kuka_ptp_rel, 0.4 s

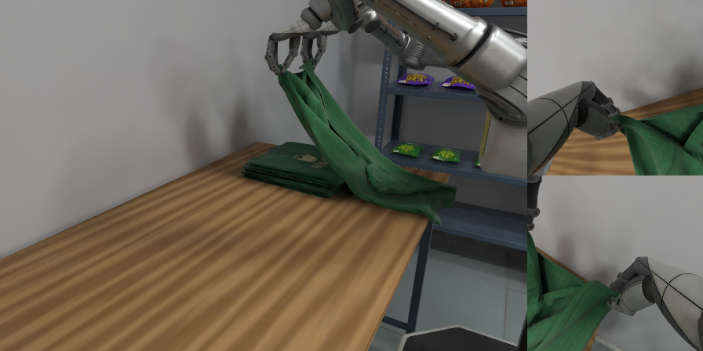R joints 76 54 -46 117 55 -97 68, 679 -165 337, 14 0 -99, 99 0 14, 0, tips 17 43 135, 26 60 136, 6 59 137, -11 52 131. L joints 118 45 -97 108 74 -83 109, 679 44 341, 13 5 -99, -93 -35 -14, 0, tips 18 -45 134, 25 -58 135, 7 -57 136, -11 -52 132. Torso joints 656. Base. Camera 96 1095 475, 49 -80 -36, -85 -52 0

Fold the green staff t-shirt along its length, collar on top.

R: PTP_REL {A1 0.33, A2 -3.06, A3 -1.94, A4 -7.55, A5 0.67, A6 1.79, A7 -3.41}
R: GRIP(0.4)
L: PTP_REL {A1 -3.53, A2 -0.27, A3 -0.85, A4 -5.26, A5 0.44, A6 6.36, A7 -6.90}
L: GRIP(0.3)
L: SET_thumb({thumb_x 1.1, thumb_y -5.5, thumb_z -3.0})
L: SET_index({index_x -0.3, index_y 3.3, index_z -1.0})
L: SET_middle({middle_x -0.9, middle_y 0.9, middle_z -0.9})
